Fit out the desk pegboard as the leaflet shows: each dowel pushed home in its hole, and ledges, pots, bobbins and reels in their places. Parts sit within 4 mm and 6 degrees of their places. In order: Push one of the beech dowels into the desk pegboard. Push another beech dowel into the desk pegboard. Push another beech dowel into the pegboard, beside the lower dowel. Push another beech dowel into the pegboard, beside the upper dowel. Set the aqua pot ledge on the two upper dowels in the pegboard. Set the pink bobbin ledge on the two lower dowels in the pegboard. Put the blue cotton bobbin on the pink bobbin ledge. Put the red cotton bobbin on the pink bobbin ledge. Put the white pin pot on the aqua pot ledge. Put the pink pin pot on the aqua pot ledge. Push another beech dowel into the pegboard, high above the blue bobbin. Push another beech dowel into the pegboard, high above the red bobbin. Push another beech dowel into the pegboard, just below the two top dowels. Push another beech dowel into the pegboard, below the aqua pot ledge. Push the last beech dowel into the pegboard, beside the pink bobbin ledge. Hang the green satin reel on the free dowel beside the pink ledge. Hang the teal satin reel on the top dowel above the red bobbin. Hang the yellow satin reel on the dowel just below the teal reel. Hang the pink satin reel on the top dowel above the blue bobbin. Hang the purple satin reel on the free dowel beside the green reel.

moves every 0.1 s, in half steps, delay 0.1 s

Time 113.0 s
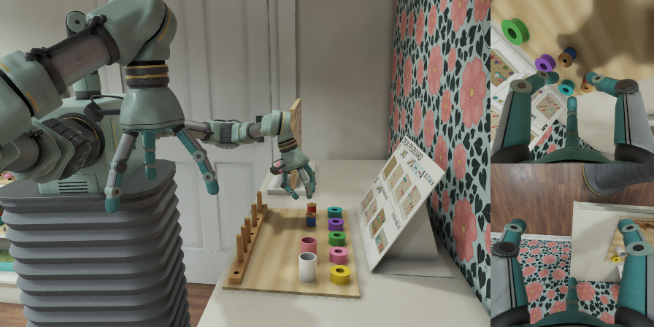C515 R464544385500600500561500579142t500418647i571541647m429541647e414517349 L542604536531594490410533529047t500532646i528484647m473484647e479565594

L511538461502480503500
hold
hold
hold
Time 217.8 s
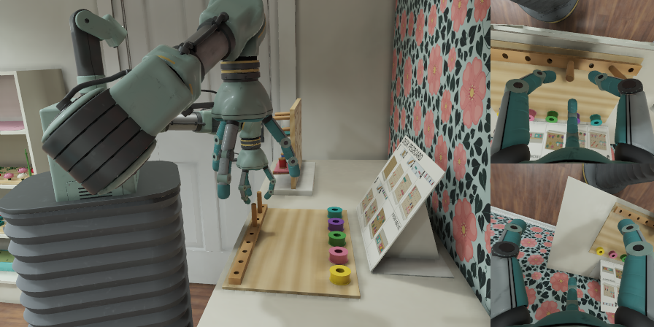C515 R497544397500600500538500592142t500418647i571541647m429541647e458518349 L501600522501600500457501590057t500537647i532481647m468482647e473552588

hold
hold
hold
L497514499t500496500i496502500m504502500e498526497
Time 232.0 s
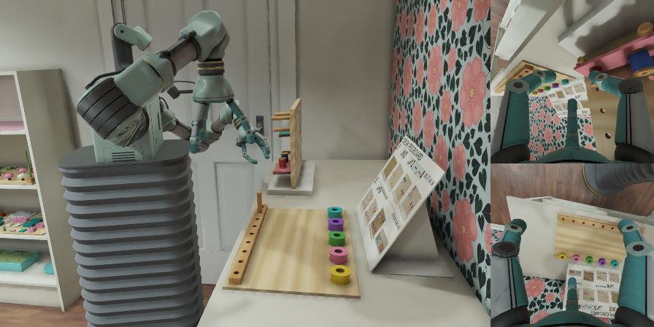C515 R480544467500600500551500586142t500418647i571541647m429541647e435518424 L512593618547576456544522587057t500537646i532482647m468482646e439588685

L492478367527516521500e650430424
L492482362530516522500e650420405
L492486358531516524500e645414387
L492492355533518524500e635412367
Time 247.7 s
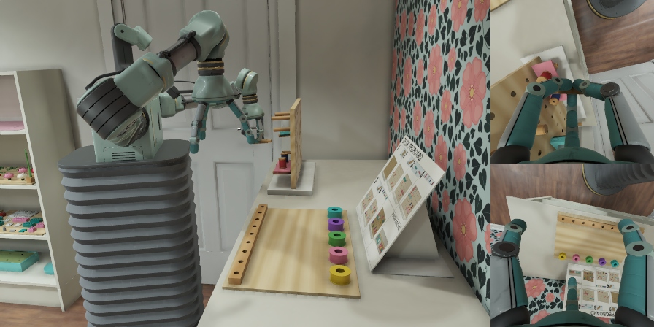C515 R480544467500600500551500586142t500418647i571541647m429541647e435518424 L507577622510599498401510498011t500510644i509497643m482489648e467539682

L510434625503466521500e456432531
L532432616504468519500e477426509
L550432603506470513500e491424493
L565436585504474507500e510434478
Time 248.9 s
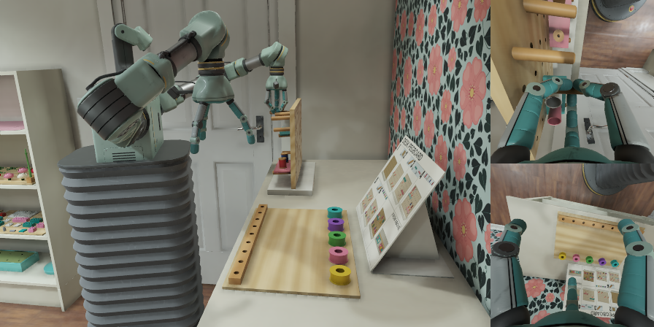C515 R480544467500600500551500586142t500418647i571541647m429541647e435518424 L530554657496600500408496460010t500510644i509497643m483489647e468515677

hold
hold
Lt500498499i498497500m511508495
Lt500499499m511507495
Li498496500m510507495
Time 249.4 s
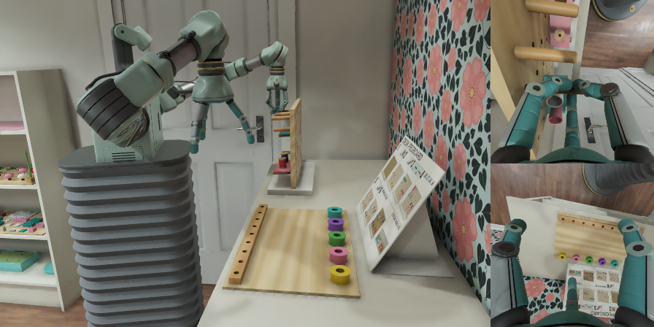C515 R480544467500600500551500586142t500418647i571541647m429541647e434518424 L531553657496600501408497460011t500510645i509497643m482489648e468515677

L497498499
Lt500498499i497497500m511508494
Lt500497499i496498499m513509494
Lt500496498i495498498m513509493
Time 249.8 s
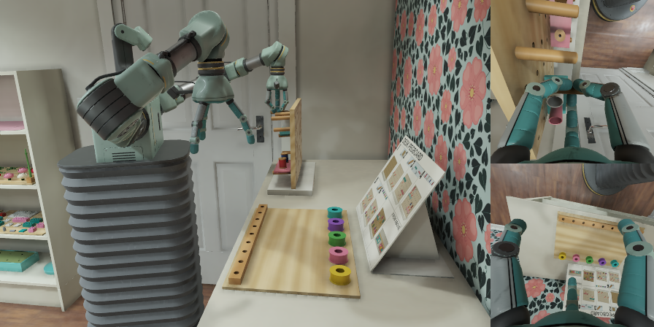C515 R480544467500600500551500586142t500418647i571541647m429541647e435518424 L531553657496600501408497460011t500510644i509497643m483489648e468515677

hold
Lt500497499i496498499
Lt500498499i496497499m513508494
L498498501501500497500
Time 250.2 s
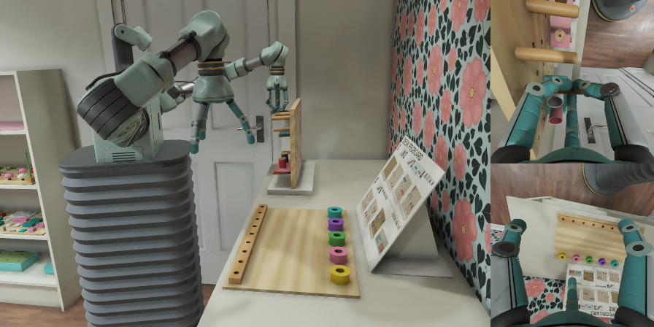C515 R480544467500600500551500586142t500418647i571541647m429541647e435518424 L531554657496600501408497460010t500510644i509497643m483489648e468515677

L501496502500502496500
L503496501499504494500
L503496501499504494500m512508494
L504498500499504494500
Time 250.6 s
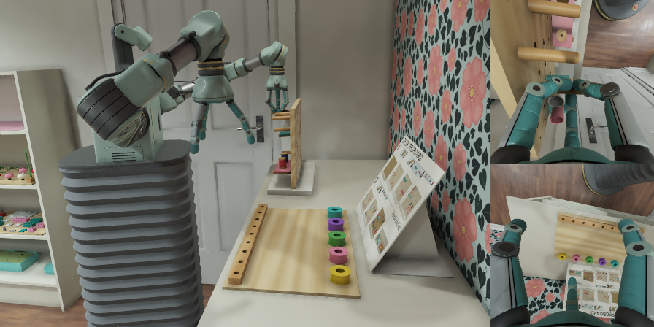C515 R480544467500600500551500586142t500418647i571541647m429541647e435518424 L532553657498600500408499461010t500510644i509497643m483489648e468516677

L504498500
L503498501
hold
hold
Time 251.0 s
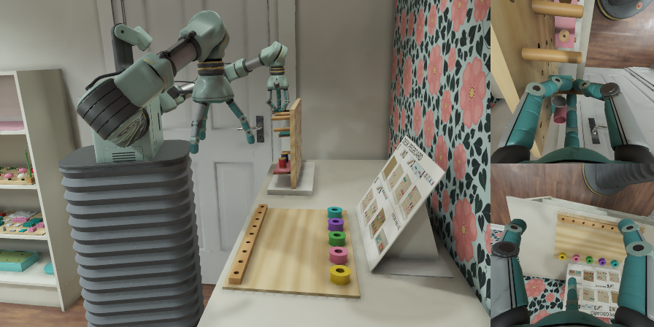C515 R480544467500600500551500586142t500418647i571541647m429541647e435518424 L533553657500600500407500462010t500510644i509497643m483489648e468517677

L498498501
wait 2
L500498500
hold
L503498498
L504498500
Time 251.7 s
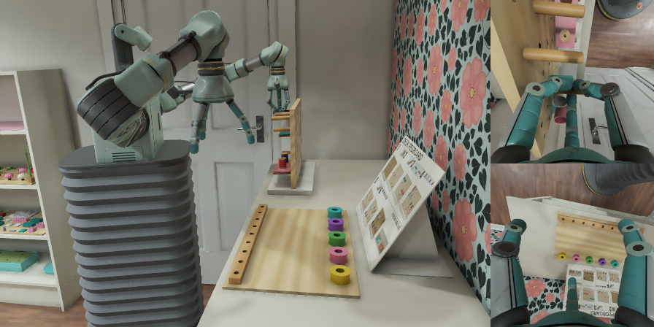C515 R480544467500600500551500586142t500418647i571541647m429541647e435518424 L533553657500600500407500462010t500510644i509497643m483489648e469517677

L504498500
L504496500
hold
hold
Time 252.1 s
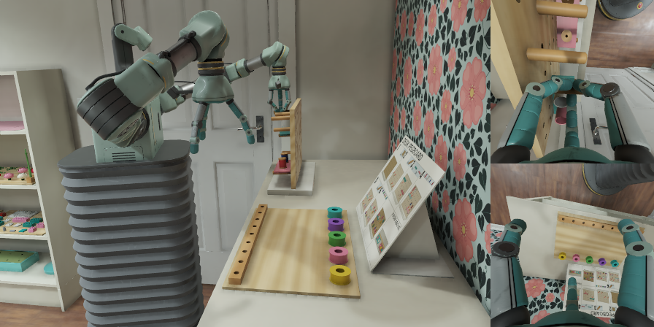C515 R480544467500600500551500586142t500418647i571541647m429541647e435518424 L534553657500600500407500462010t500510644i509497643m483489648e470517676

hold
hold
hold
hold
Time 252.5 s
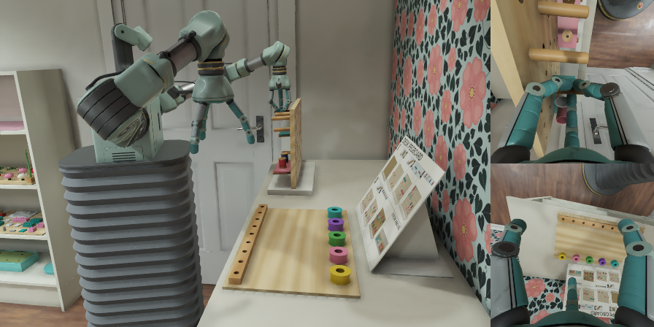C515 R480544467500600500551500586142t500418647i571541647m429541647e435518424 L535553656500600500407500462010t500510644i509497643m483489648e470517676

hold
hold
L498498501
L502498499
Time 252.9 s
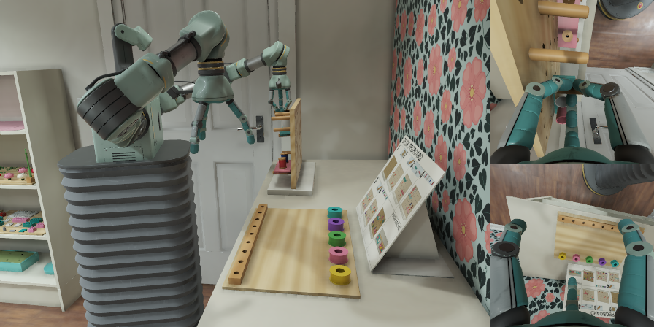C515 R480544467500600500551500586142t500418647i571541647m429541647e435518424 L535553656500600500407500462010t500510644i509497643m483489648e470517676

L504498500
L506498499
L506498499
L506498499
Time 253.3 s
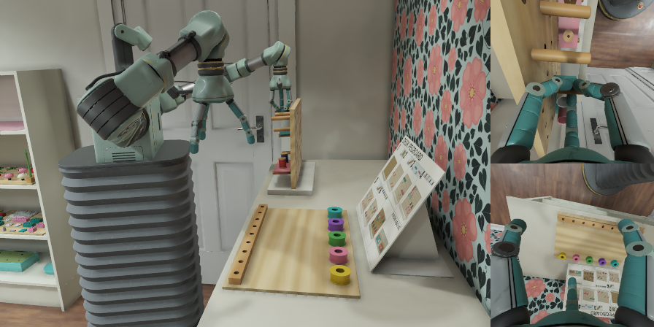C515 R480544467500600500551500586142t500418647i571541647m429541647e435518424 L536553656500600500407500462010t500510644i509497643m483489648e471517675

hold
hold
hold
hold
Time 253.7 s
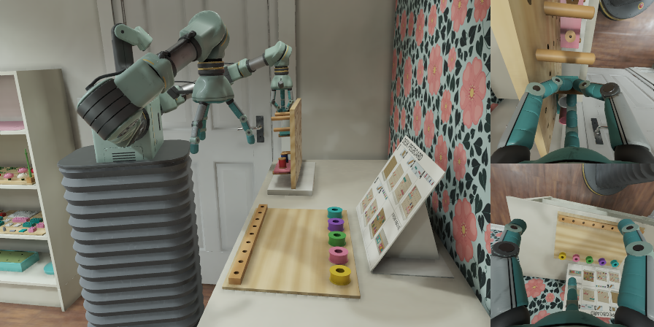C515 R480544467500600500551500586142t500418647i571541647m429541647e435518424 L537553656500600500407500462010t500510644i509497643m483489648e471517674

Lt500499500i498498500m507504497
Lt500501500i499500500m501500500
Lt500502500i501499500m499499500
Lt500503500i503498500m498499500
Lt500504500i504497500m497499499
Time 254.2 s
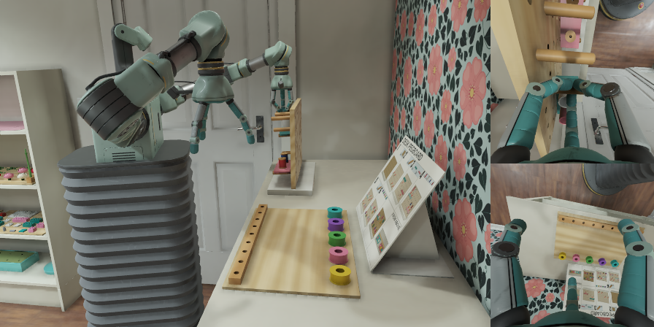C515 R480544467500600500551500586142t500418647i571541647m429541647e435518424 L537553656500600500407500462012t500510644i509497643m482488648e471517674

Lt500510501i509494502m494497499
Lt500515502i513492503m492497499
Lt500513502i511492503m495498500
Lt500508501i510493503m498500500
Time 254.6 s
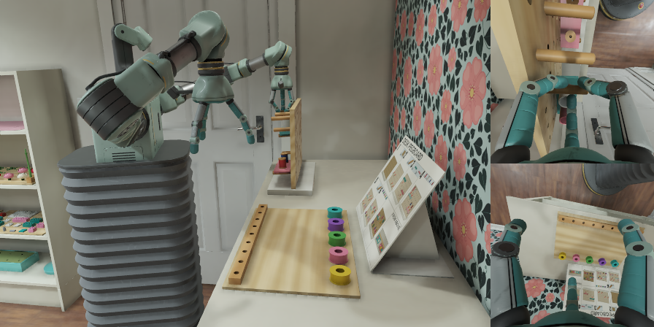C515 R480544467500600500551500586142t500418647i571541647m429541647e435518424 L537553656500600500407500462029t500521645i516492644m476485647e471517674

Li509492502
Lt500502500i509492502
Li509492501
L499498498i509491501
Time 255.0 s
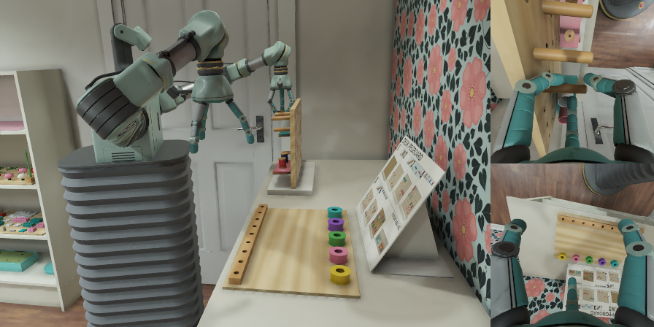C515 R479544467500600500551500586142t500418647i571541647m429541647e435518424 L536553656501600500407501462040t500529647i522489646m474485647e471517674

L499496498i509491501
L495492499i509491502
L490488499i508491502
L481480500
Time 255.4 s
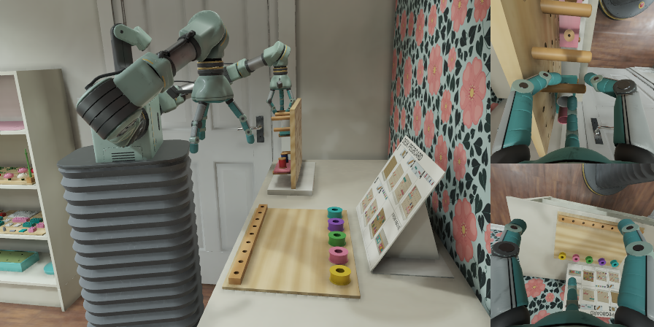C515 R479544467500600500551500586142t500418647i571541647m429541647e435518424 L536553657501600500407501463043t500530647i525487646m474485647e471517674

L472474503
L464468506500502500500
L459468509498508497500i497504499
L461474509498516492500i494506499
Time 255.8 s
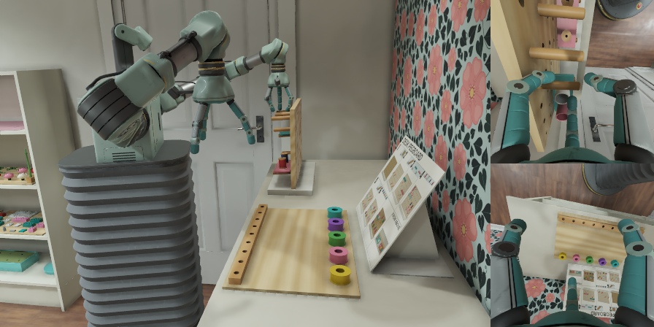C515 R480544467500600500551500586142t500418647i571541647m429541647e435518424 L533550657501600500407501462049t500530647i532479648m474485647e468514677

L470480509494526487500
L481490507494534483500
L487496506493540481500
L490498503494542478500
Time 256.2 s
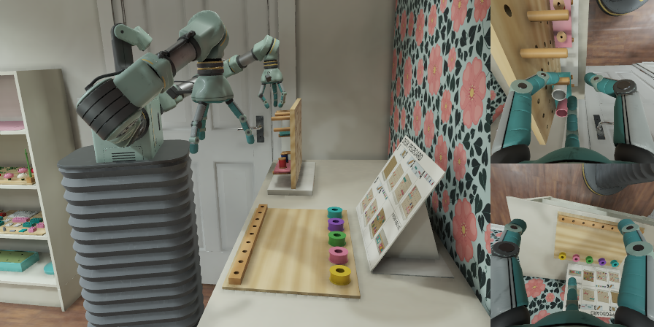C515 R479544467500600500551500586142t500418647i571541647m429541647e434518424 L528547658507600497404506474045t500530647i527484647m474485647e463515682

L490498503496544477500
L490498503497544476500
L490498503499542475500
L490498503498542473500
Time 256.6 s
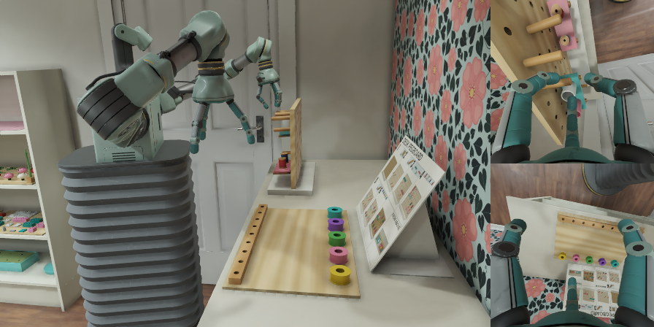C515 R480544467500600500551500586142t500418647i571541647m429541647e435518424 L527547658518598491402518498044t500530647i526484647m474485647e459521688

L492496502500542472500
L492496502501542471500
L492496502503540470500
L490498503505540469500
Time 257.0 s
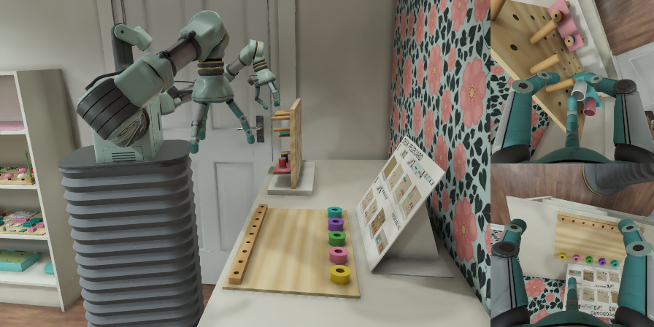C515 R480544467500600500551500586142t500418647i571541647m429541647e435518424 L527546658530594485408532520044t500530647i526484647m474485647e455528692

L490498503505538469500
L490498503506538468500
L490498503508536467500
L490498503510536466500
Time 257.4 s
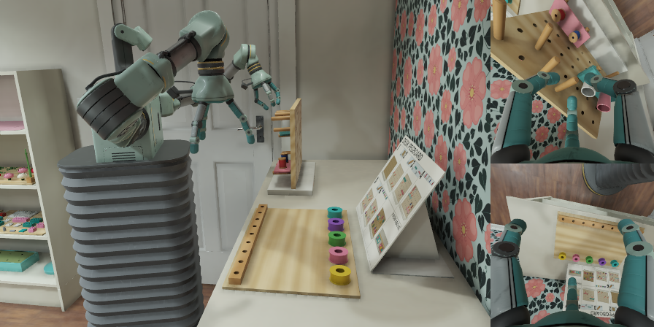C515 R480544467500600500551500586142t500418647i571541647m429541647e435518424 L526546659541589480419545538044t500530647i526484647m474485647e450535696

L490498503510534466500
L492500502512532465500
L490502503513532464500
L490504503515530463500
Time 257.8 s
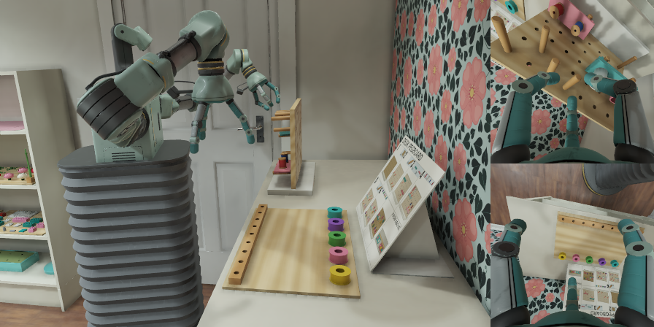C515 R480544467500600500551500586142t500418647i571541647m429541647e435518424 L525546659554580475441557557044t500530647i526485647m474485647e444542699

L489504502517528462500
L488506503517526462500
L488510503517524459500
L489512504517522459500e450550509
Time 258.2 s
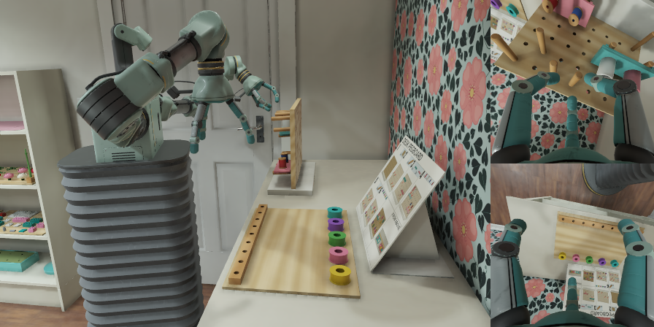C515 R480544467500600500551500586142t500418647i571541647m429541647e435518424 L524547659566570472464562570044t500530647i526485647m474485647e437550702

L488514503519520458500e446554507
L489514504521518457500
L488518503521514457500
L489520502520512455500
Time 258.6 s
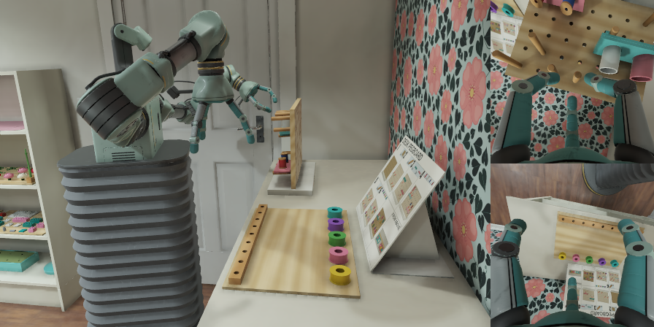C515 R480544467500600500551500586142t500418647i571541647m429541647e435518424 L523549660575558470485561578044t500530647i526485647m474485647e428558704

L489520502520510455500e452576487
L492522502520506455500e461596474
L494522501519502454500
L498524501519498454500
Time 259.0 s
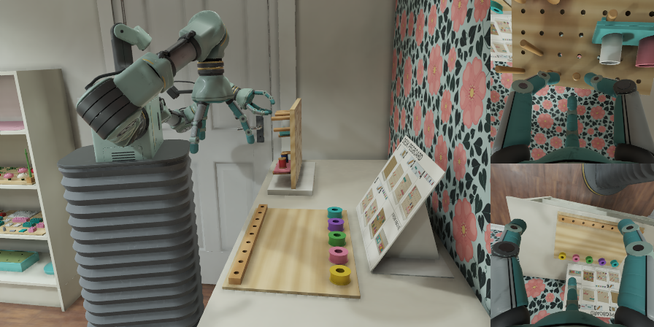C515 R479544467500600500551500586142t500418647i571541647m429541647e435518424 L522552660587539470507551586044t500530647i526485647m474485647e419569703

L500522500516496453500
L504520500513494452500
L509516499512492453500e498626408
L512512497508490455500e505612408
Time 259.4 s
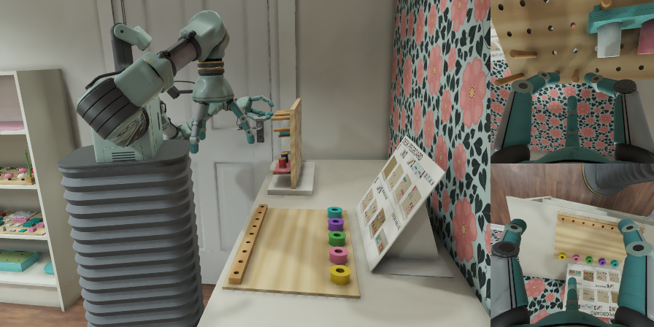C515 R480544467500600500551500586142t500418647i571541647m429541647e435518424 L523555660595517473518540590044t500530647i526485647m474485647e415589694

L515508498506490464500e510590417
L512504497502492473500e509560438
L506500499502494485500
hold
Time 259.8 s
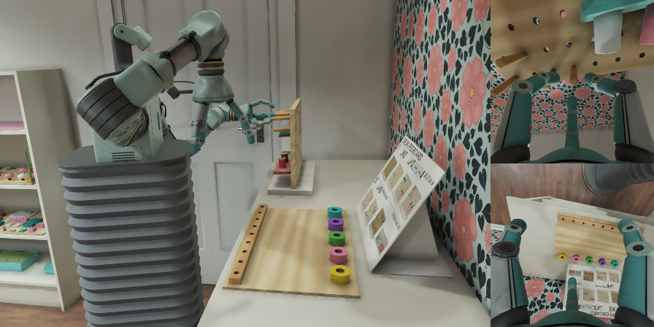C515 R480544467500600500551500586142t500418647i571541647m429541647e435518424 L525557660598497478522532592044t500530647i526485647m474485647e415604681

hold
hold
hold
L503496501t500498500i497502499m504502499
L507496500498500501500t500492498i489506496m511507496
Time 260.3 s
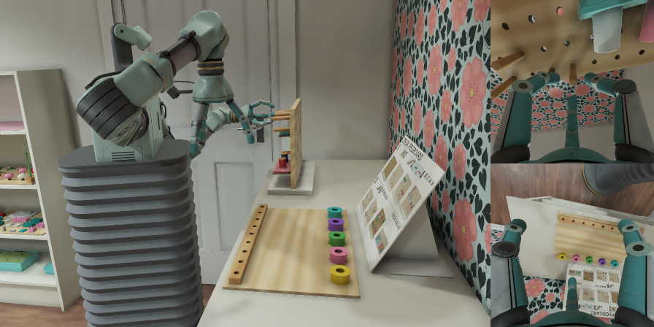C515 R480544467500600500551500586142t500418647i571541647m429541647e435518424 L526557660598494480521531593044t500530647i526485647m474485647e415606678

L515494498499500503500t500497500i496502499m504503499
L521494497t500492497i490506496m510506496
L529494494t500502501i504498502m496497502
L533494497
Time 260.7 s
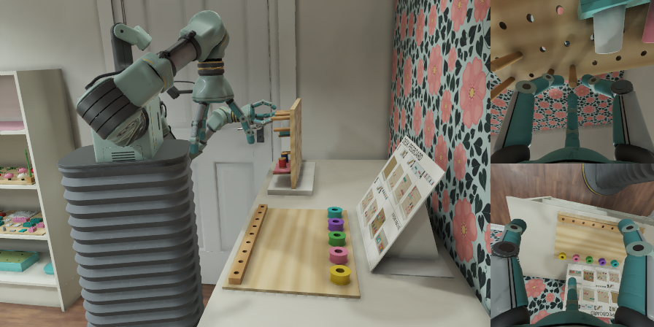C515 R480544467500600500551500586142t500418647i571541647m429541647e435518424 L528556660598495480521531593029t500524645i519489644m481490645e418605678

L532494495
L527496495
L519496496
hold
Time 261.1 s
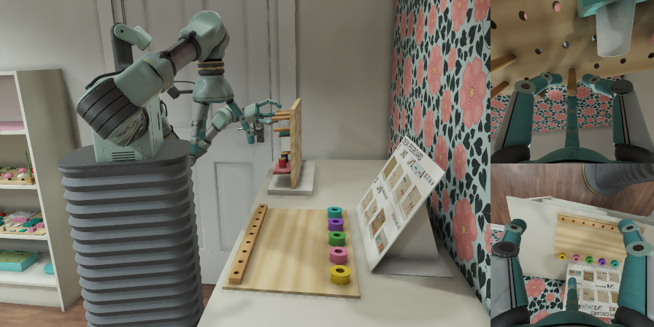C515 R480544467500600500551500586142t500418647i571541647m429541647e435518424 L533556659598495480521531593036t500526646i523487646m478487647e423605677

hold
hold
hold
Lt500492500i493504500m508505500
Lt500488500i490506500m511506500
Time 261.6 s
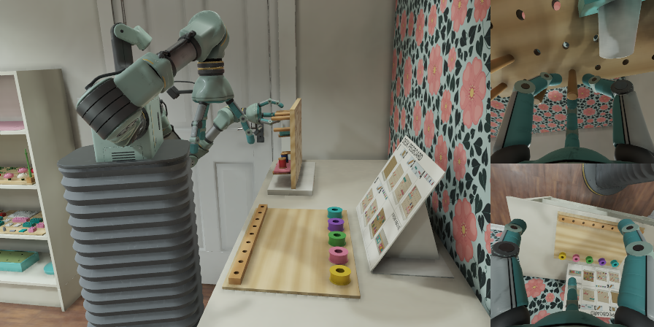C515 R480544467500600500551500586142t500418647i571541647m429541647e435518424 L535556658598495480521531593037t500527647i523486646m477487647e425604677

Lt500489500i490506500
Lt500496499i495503498m505503498
Lt500498500i498502500m502502500
Lt500497499i496502498m504503498
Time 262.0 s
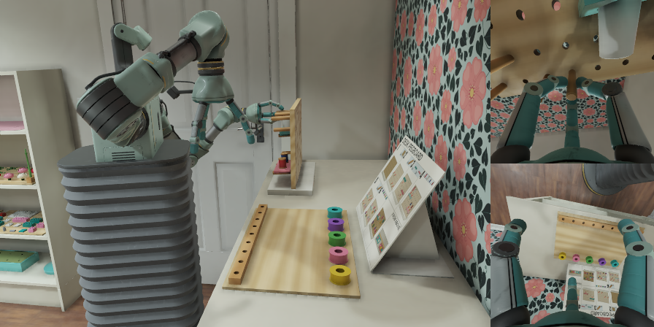C515 R480544467500600500551500586142t500418647i571541647m429541647e435518424 L535556658598495480521531593015t500515646i514492646m487492647e425604677

Lt500493497i492505496m509505496
Lt500490495i487507493m513507493
L489498502i489506494m511506494
L477498504t500492496
